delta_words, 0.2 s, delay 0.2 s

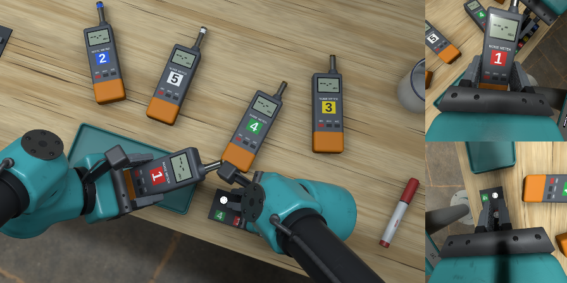R 48 853 78, -50 85 15, 32 2 95, 12. L -104 791 106, 78 59 22, 27 0 -96, 55. Camera 920, 0 98 21, 100 0 0

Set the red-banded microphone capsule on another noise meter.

R right 5 up 42 away 16 tipnear 3 cw 2 tipleft 16 close 4 L right 0 tipaway 0 close 10
